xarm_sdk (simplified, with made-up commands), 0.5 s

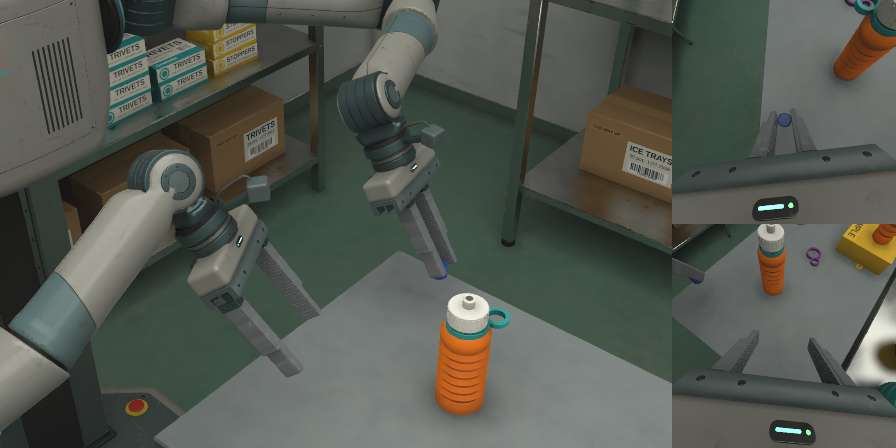R 576 55 121, 48 31 -82, 52 -85 -1, 92. L 579 342 74, 46 10 -88, 22 -98 0, 25. Camera 1194 -548 908, -55 60 -58, 74 68 0
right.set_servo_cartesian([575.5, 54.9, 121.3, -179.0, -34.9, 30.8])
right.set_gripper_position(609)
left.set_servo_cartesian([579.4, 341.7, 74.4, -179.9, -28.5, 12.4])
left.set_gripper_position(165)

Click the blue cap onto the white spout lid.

right.set_servo_cartesian([575.8, 55.0, 121.3, -178.9, -34.9, 30.8])
left.set_servo_cartesian([650.6, 272.8, 169.9, -180.3, -28.4, 3.7])
left.set_gripper_position(5)
